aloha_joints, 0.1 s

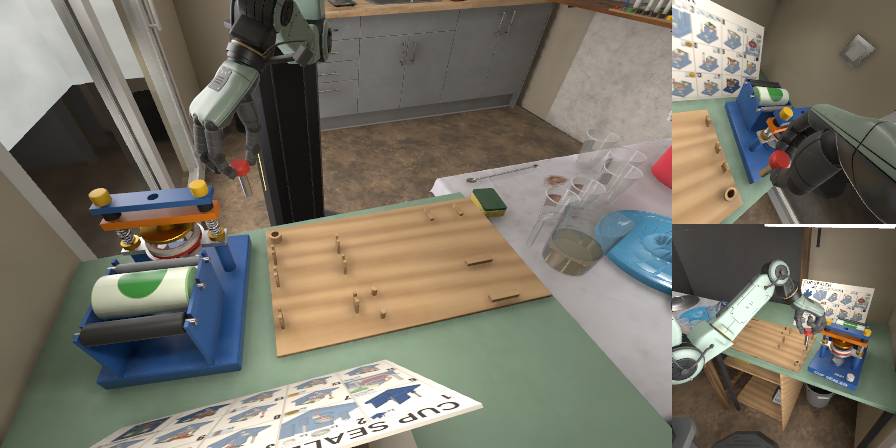R joints 46 -4 122 -21 -87 32, 344 -357 1012, 0 0 -100, 12 -99 0, 28, tips 19 33 149, 31 80 150, 8 79 150, -13 52 68. Torso joints 807. Camera 851 -519 1328, -57 44 -69, 62 79 -1
[0.805, -0.064, 2.130, -0.367, -1.527, 0.558, 0.24, 0.019, 0.033, 0.149, 0.031, 0.080, 0.150, 0.008, 0.079, 0.150, -0.013, 0.052, 0.068, 0.807]

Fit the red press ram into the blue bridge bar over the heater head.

[0.935, 0.007, 2.172, -0.244, -1.576, 0.340, 0.11, 0.020, 0.049, 0.145, 0.030, 0.072, 0.148, 0.008, 0.072, 0.147, -0.013, 0.052, 0.068, 0.807]
